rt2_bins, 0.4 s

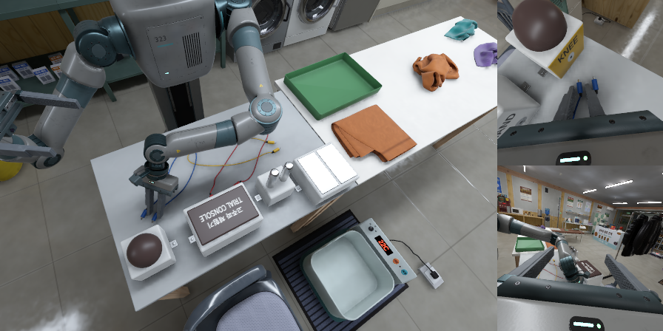R 387 -375 385, 51 86 -7, 86 -51 3, 128. L 527 -303 25, 33 -37 -87, -74 -67 0, 26. Camera 868 -197 849, -38 29 -88, 49 87 8

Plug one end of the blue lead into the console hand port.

0 128 128 128 128 128 128 0 129 127 126 128 128 128 203
